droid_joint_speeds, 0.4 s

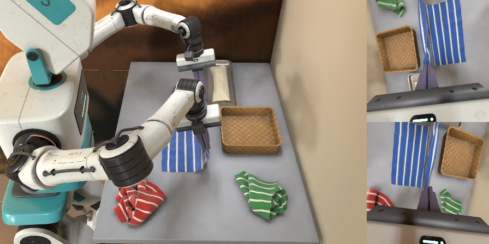R joints 122 27 -113 98 -71 67 -20, 506 -74 118, 22 14 -96, 97 -11 21, 2. L joints 103 43 -90 93 -81 83 -46, 534 169 119, 18 -19 -96, -97 10 -21, 2. Torso joints 302. Base. Camera 357 -829 938, 8 72 -68, 99 -10 0

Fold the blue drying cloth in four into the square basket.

[0.02, 0.02, 0.00, 0.07, -0.02, -0.02, 0.05, 1.00, 0.00, 0.05, 0.00, 0.10, -0.02, -0.02, 0.05, 0.99, 0.000, 0.000, 0.000, 0.000]
